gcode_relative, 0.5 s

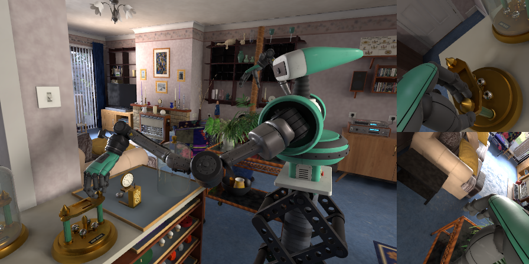R 380 -426 1322, -1 -1 -100, 100 -1 -1, 96, tips 15 -12 123, 21 106 124, 4 106 125, -13 107 122, -28 104 102. L 554 547 961, 1 0 -100, 0 -100 0, 21, tips 15 -26 124, 24 -62 126, 6 -62 126, -10 -40 65, -22 -39 59. Base. Camera -65 957 1332, 49 -84 -22, -86 -51 4

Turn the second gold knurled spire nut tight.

T2 G91 G1 X0.5 Y0.9 Z0.1 A0.1 B0.0 C-47.4 S0.0
T2 M100 (thumb) 1.4 -17.8 -4.4
T2 M100 (index) -0.9 8.2 -3.2
T2 M100 (middle) 0.0 5.9 -3.4
T2 M100 (ring) 0.2 0.3 -4.4
T2 M100 (little) 0.9 -1.0 -3.5
